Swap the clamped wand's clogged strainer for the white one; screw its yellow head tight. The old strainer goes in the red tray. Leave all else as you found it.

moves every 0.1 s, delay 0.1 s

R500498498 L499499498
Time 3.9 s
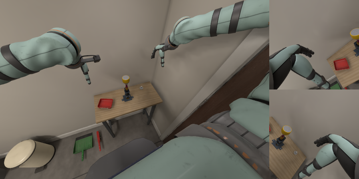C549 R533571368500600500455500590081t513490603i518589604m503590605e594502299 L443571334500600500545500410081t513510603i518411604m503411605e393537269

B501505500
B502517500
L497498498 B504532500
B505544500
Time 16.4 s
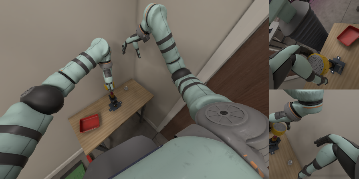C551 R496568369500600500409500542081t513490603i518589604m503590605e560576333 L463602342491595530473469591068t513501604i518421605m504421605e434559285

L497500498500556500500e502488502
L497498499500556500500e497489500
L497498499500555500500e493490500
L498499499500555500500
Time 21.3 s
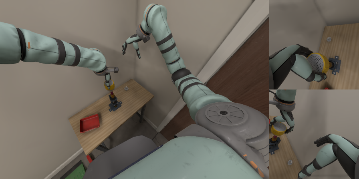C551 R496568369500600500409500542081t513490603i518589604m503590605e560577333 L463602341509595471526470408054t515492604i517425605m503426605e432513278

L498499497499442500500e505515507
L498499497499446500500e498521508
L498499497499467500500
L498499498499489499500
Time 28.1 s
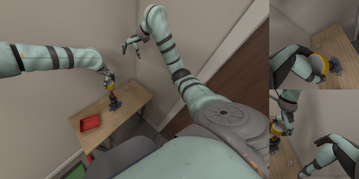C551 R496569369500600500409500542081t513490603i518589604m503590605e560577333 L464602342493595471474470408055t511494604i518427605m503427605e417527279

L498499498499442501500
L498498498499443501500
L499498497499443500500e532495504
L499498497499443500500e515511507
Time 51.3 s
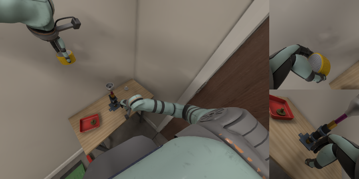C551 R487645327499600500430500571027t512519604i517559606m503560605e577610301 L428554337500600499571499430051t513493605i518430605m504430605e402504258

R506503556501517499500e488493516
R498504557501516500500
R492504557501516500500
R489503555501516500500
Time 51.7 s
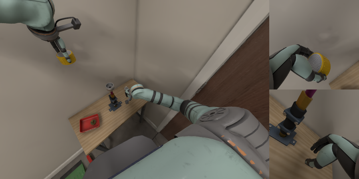C551 R491648352500600499450501587027t512519604i517559606m503560605e573607307 L428554337500600499571499430051t514493605i518430605m504430605e402504258

R489504555501516500500
R488505555501516500500
R488508551501516500500
R490512545501515500500
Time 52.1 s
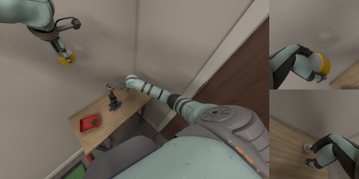C551 R486650377500600499473501596027t512519604i517559606m503560605e557604315 L428554336500600499571499430051t514493605i518430605m504430605e402503258

R494514528502512499500
R497513511502507500500
R499508501501503500500
Lt501476496
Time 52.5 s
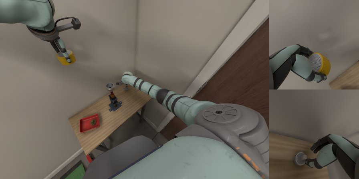C551 R484657390500600499490501600027t512519604i517559606m503560605e543600318 L428554336500600499571499430051t514493605i518429605m504430605e403503258

hold
hold
hold
Lt501477497i499515499
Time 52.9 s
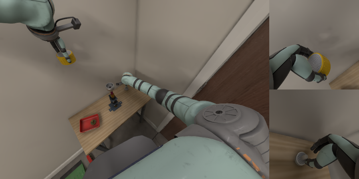C551 R484658390500600500491500600027t512519604i517559606m503560605e542600318 L428554336500600499571499430051t513493605i518430605m504430605e402503258

R499498499 Lt501479498i499514499m500507499
Lt501481498i499513499
R500498499
Lt501476497i499515498m501508499
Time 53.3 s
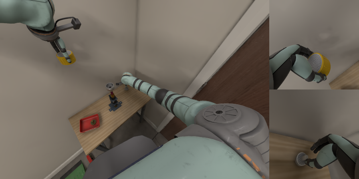C551 R483658390500600500491500600027t512519604i517559606m503560605e541600318 L428554336500600499571499430051t513494605i518429605m503430605e402503258

Lt501474496i499517497m501509498
hold
R499500498t500505500i500494500m500495500
R498503495 Lt501475496i499516498
R498507495i500494500m500495500
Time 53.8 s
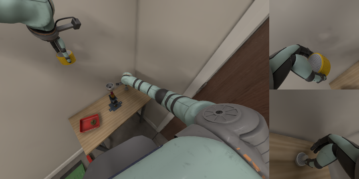C551 R483658390500600500491500600026t512520604i517558606m503559605e541600318 L428554336500600499571499430051t513494605i517430605m504430605e402503258

R499511497t500504500i500494500m500495500
R501510498i500494500m500495500 Lt501476497i499515499m501508499
R501507499t500504500i500495499m500495500
R500504499t500504500m500495500 Lt501477497
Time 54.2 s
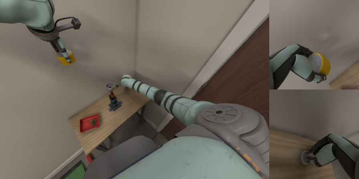C551 R483663389500600500491500600013t513526604i517550606m503552605e540601317 L428554336500600499571499430051t513494605i517430605m504430605e402503258

Rt500504500 Lt501476497i500516498
Rt500501500i500499500m500500499 Lt501474496
Rt500505498i500497499m500499499
R501494499t501509497i500494498m500497498
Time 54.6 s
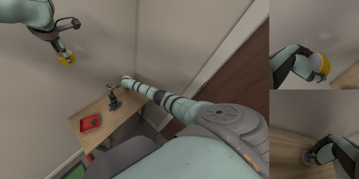C551 R483664389500600500491500600007t513528605i517547605m503549605e539601317 L428554336500600499571499430051t513493605i518430606m504430605e402503258

R501486499t501509497i500494498e505497504
R500474498501499500500t500505499i500496499e511497505
R499459497501497501500e516497506
R499448494501493501500t500505498e518495506 Lt502475496
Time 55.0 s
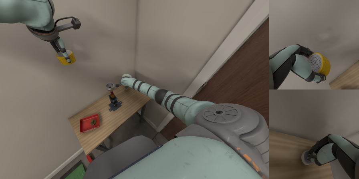C551 R483658389500600500490500600004t513530604i518545604m503549605e542600318 L428554336500600499571499430051t512493604i518430606m504430606e402503258

R498443491501488501500t500507498m501496499e519493507
R497442489502485501500t500508497i499496498e519490509
R497442489502483502500m501495498
R496441489502483502500t501509498m500494498 Lt503476497
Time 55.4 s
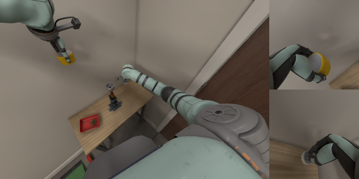C551 R482634386498600503474497597004t513530604i518545604m503549605e551598321 L428554336500600499571499430051t512493604i518430606m504430606e402503258

R496442489502483502500i500496499
R496442488502482502500t501509497
R495442486502482501500
R492448477502481502500
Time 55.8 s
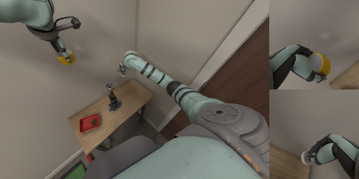C551 R480609381494600506450492586003t513531604i518544605m503548606e557591326 L428554336500600499571499430051t513493605i518430606m504430606e402503258

R487458465502479502500t500508498
R483471456503479502500t500508497m501494497
R481486449502481502500t500509497i500495498
R480494447501483502500
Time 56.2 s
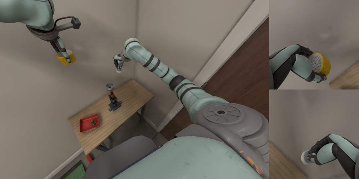C551 R475592367490599508427487567003t513531604i518544605m503548606e559585329 L428554336500600499571499430051t513494605i518430606m504430606e402503258

R480498448501484502500
R483501456501486502500
R488505467501489501500i499497499m500493497
R492507479500493501500
